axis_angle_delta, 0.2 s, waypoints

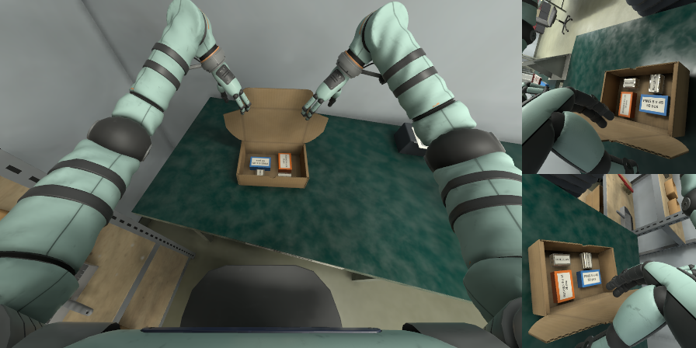R 585 -171 1018, 30 -1 -95, -47 87 -16, 71, tips 13 -3 105, 18 81 106, 4 81 105. L 609 80 1017, 30 -2 -95, 57 81 16, 53, tips 13 -6 104, 18 -72 105, 3 -72 105. Base. Head 0 49. Camera 143 -1 1345, 55 0 -84, 0 -100 0

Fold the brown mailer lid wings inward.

right position: 1.9 0.2 0.0; rotation: -0.24 -0.88 -0.41 0.4; gripper: 7.1; thumb: 0.0 0.0 0.0; index: 0.0 -0.1 0.0; middle: 0.0 0.0 0.0
left position: 0.9 -0.2 0.0; rotation: 0.27 -0.94 0.22 0.4; gripper: 5.4; thumb: 0.0 0.0 0.0; index: 0.0 0.0 0.0; middle: 0.0 -0.1 0.0
base: 0.0 0.0 0.0
